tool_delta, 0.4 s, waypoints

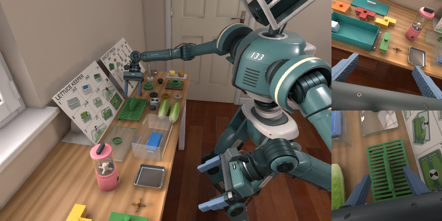R -202 646 1106, -10 81 -57, -98 1 18, 66. L 92 509 374, -77 64 9, 9 -2 100, 110. Base. Camera 761, -1 57 82, 100 2 0

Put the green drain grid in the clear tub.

R503500510500497500474 L500500500 B500500500
